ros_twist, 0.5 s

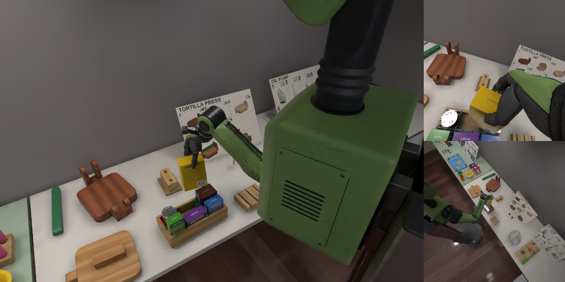R 518 -189 1018, 0 28 -96, 82 -55 -16, 49, tips 15 14 125, 23 78 125, 6 78 125, -10 43 56. Base. Camera -21 373 1668, 50 -64 -59, -80 -60 -3

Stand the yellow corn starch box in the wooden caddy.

twist: {linear: {x: -0.003, y: 0.058, z: -0.048}, angular: {x: -0.05, y: -0.19, z: 0.32}}
gripper: {position: 0.034}
thumb: {thumb_x: 0.000, thumb_y: 0.000, thumb_z: 0.000}
index: {index_x: 0.000, index_y: 0.000, index_z: 0.000}
middle: {middle_x: 0.000, middle_y: 0.000, middle_z: 0.000}
ring: {ring_x: 0.000, ring_y: 0.000, ring_z: 0.000}
cmd_vel: {linear: {x: 0.000, y: 0.000}, angular: {z: 0.000}}
